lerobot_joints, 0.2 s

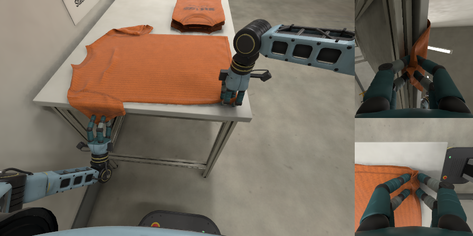R joints 106 30 -112 87 104 -77 -128, 520 -131 816, 1 0 -100, -100 -1 -1, 12, tips 19 -14 131, 19 14 131, -19 11 131, -19 -16 131. L joints 22 46 -83 68 -101 -106 -22, 446 335 741, 71 1 71, -71 -1 71, 0, tips 19 5 132, 19 -9 132, -19 -10 132, -19 5 132. Torso joints 550. Base. Head 6 54. Camera 125 8 1240, 58 6 -81, 10 -100 0
{"right_j1.pos": 105.8, "right_j2.pos": 30.3, "right_j3.pos": -112.0, "right_j4.pos": 87.0, "right_j5.pos": 104.2, "right_j6.pos": -76.9, "right_j7.pos": -128.0, "right_grip.pos": 11, "right_thumb_x.pos": 18.6, "right_thumb_y.pos": -13.7, "right_thumb_z.pos": 130.7, "right_index_x.pos": 18.6, "right_index_y.pos": 14.5, "right_index_z.pos": 130.9, "right_middle_x.pos": -18.6, "right_middle_y.pos": 11.0, "right_middle_z.pos": 131.0, "right_ring_x.pos": -18.6, "right_ring_y.pos": -16.1, "right_ring_z.pos": 130.5, "left_j1.pos": 21.8, "left_j2.pos": 46.4, "left_j3.pos": -83.2, "left_j4.pos": 67.5, "left_j5.pos": -100.8, "left_j6.pos": -105.6, "left_j7.pos": -22.1, "left_grip.pos": 0, "left_thumb_x.pos": 18.7, "left_thumb_y.pos": 5.4, "left_thumb_z.pos": 132.0, "left_index_x.pos": 18.6, "left_index_y.pos": -9.0, "left_index_z.pos": 132.2, "left_middle_x.pos": -18.6, "left_middle_y.pos": -10.1, "left_middle_z.pos": 131.5, "left_ring_x.pos": -18.6, "left_ring_y.pos": 4.6, "left_ring_z.pos": 132.0, "t1.pos": 550.3, "forward.pos": 0.0, "left.pos": 0.0, "turn_left.pos": 0.0, "pan.pos": 5.7, "tilt.pos": 54.4}

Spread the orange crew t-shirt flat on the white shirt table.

{"right_j1.pos": 105.4, "right_j2.pos": 30.0, "right_j3.pos": -112.0, "right_j4.pos": 86.1, "right_j5.pos": 104.3, "right_j6.pos": -76.9, "right_j7.pos": -128.5, "right_grip.pos": 4, "right_thumb_x.pos": 18.6, "right_thumb_y.pos": -9.7, "right_thumb_z.pos": 130.7, "right_index_x.pos": 18.6, "right_index_y.pos": 9.9, "right_index_z.pos": 130.9, "right_middle_x.pos": -18.6, "right_middle_y.pos": 7.1, "right_middle_z.pos": 130.8, "right_ring_x.pos": -18.6, "right_ring_y.pos": -12.6, "right_ring_z.pos": 130.5, "left_j1.pos": 21.8, "left_j2.pos": 46.4, "left_j3.pos": -83.2, "left_j4.pos": 67.6, "left_j5.pos": -100.8, "left_j6.pos": -105.6, "left_j7.pos": -22.2, "left_grip.pos": 0, "left_thumb_x.pos": 18.6, "left_thumb_y.pos": -28.0, "left_thumb_z.pos": 107.1, "left_index_x.pos": 18.6, "left_index_y.pos": 36.0, "left_index_z.pos": 93.2, "left_middle_x.pos": -18.6, "left_middle_y.pos": 33.7, "left_middle_z.pos": 94.8, "left_ring_x.pos": -18.6, "left_ring_y.pos": -36.3, "left_ring_z.pos": 93.2, "t1.pos": 550.1, "forward.pos": -0.1, "left.pos": 0.0, "turn_left.pos": 0.0, "pan.pos": 5.7, "tilt.pos": 54.4}
